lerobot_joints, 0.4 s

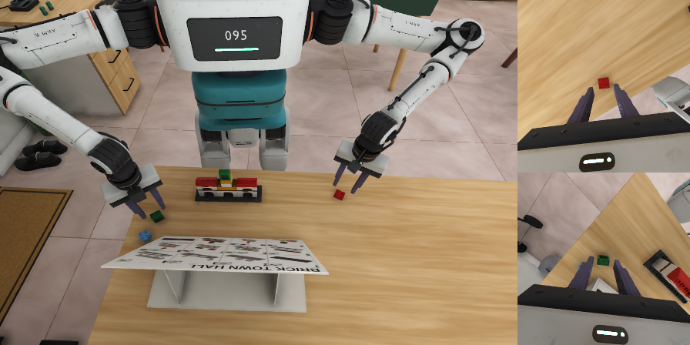R joints 97 61 -124 120 -102 64 31, 364 -280 62, 0 0 -100, -49 87 0, 48. L joints 75 78 -100 128 72 -73 21, 314 321 66, 0 0 -100, -53 -85 0, 48. Torso joints 360. Base. Camera 706 16 741, -56 4 -83, 6 100 1
{"right_j1.pos": 97.3, "right_j2.pos": 61.0, "right_j3.pos": -124.1, "right_j4.pos": 120.1, "right_j5.pos": -101.6, "right_j6.pos": 64.4, "right_j7.pos": 31.0, "right_grip.pos": 38, "left_j1.pos": 74.8, "left_j2.pos": 77.9, "left_j3.pos": -100.0, "left_j4.pos": 128.4, "left_j5.pos": 71.7, "left_j6.pos": -72.8, "left_j7.pos": 21.2, "left_grip.pos": 37, "t1.pos": 360.0, "forward.pos": 0.0, "left.pos": 0.0, "turn_left.pos": 0.0}

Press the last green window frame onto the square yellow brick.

{"right_j1.pos": 93.9, "right_j2.pos": 59.9, "right_j3.pos": -124.5, "right_j4.pos": 118.1, "right_j5.pos": -104.1, "right_j6.pos": 61.9, "right_j7.pos": 31.6, "right_grip.pos": 38, "left_j1.pos": 75.4, "left_j2.pos": 78.1, "left_j3.pos": -99.8, "left_j4.pos": 128.7, "left_j5.pos": 72.3, "left_j6.pos": -73.3, "left_j7.pos": 21.2, "left_grip.pos": 37, "t1.pos": 355.9, "forward.pos": 0.0, "left.pos": 0.0, "turn_left.pos": 0.0}
